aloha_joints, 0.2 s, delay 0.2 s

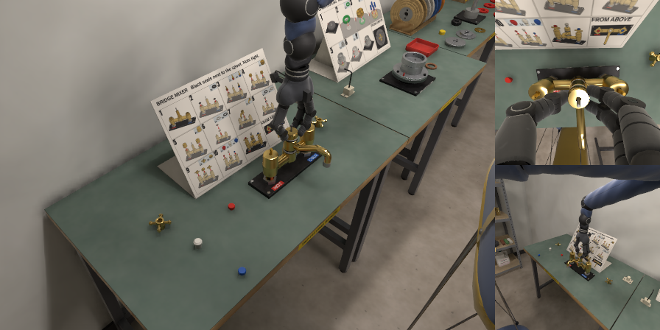R joints 99 53 -122 119 -65 -7 -95, 616 -321 152, 0 0 -100, -37 -93 -1, 28, tips 0 -26 176, 15 25 178, -15 24 178. Torso joints 900. Camera 313 507 844, 34 -64 -69, -88 -47 0
[1.726, 0.919, -2.129, 2.081, -1.141, -0.129, -1.650, 0.19, 0.000, -0.026, 0.176, 0.015, 0.025, 0.178, -0.015, 0.024, 0.178, 0.900]

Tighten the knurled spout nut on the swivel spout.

[1.689, 0.931, -2.080, 2.073, -1.170, -0.138, -0.885, 0.09, 0.000, -0.009, 0.170, 0.015, 0.010, 0.173, -0.015, 0.010, 0.173, 0.902]
